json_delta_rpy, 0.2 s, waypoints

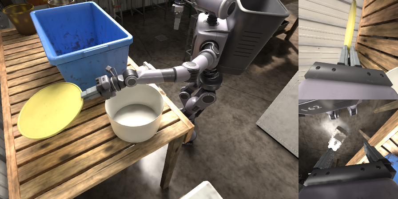R 275 48 273, 0 0 -100, 0 100 0, 94. L 578 770 233, 84 48 -27, -21 -17 -96, 9. Camera 206 1217 774, 14 -67 -73, -97 -23 2

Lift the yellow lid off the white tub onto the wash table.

{"right": {"position": {"x": 0.0, "y": -0.1, "z": -0.1}}, "left": {"position": {"x": 14.6, "y": -7.1, "z": -8.5}, "rotation": {"roll": -1.4, "pitch": 2.1, "yaw": 8.5}, "grip": 0.01}}
